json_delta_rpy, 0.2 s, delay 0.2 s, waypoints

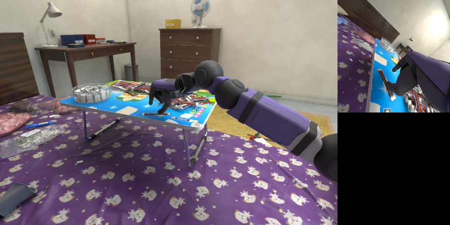R 537 -143 247, 41 -14 -90, 85 -30 44, 16, tips 15 23 122, 15 72 123, 6 36 87, -9 31 78, -18 32 71. Base. Camera 244 413 494, 37 -84 -40, -92 -40 -1

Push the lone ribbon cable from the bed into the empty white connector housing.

{"arm": {"position": {"x": -90.6, "y": 4.7, "z": -3.6}, "rotation": {"roll": 0.0, "pitch": 0.2, "yaw": 0.0}, "grip": 0.26, "thumb": {"thumb_x": -0.9, "thumb_y": -7.3, "thumb_z": 1.0}, "index": {"index_x": -0.1, "index_y": 0.4, "index_z": 0.0}, "middle": {"middle_x": 0.0, "middle_y": 0.0, "middle_z": 0.1}, "ring": {"ring_x": 0.1, "ring_y": -0.3, "ring_z": 0.1}, "little": {"little_x": 0.2, "little_y": 0.2, "little_z": 0.4}}, "base": {"forward": 0.1, "left": 0.0, "turn_left": 0.0}}
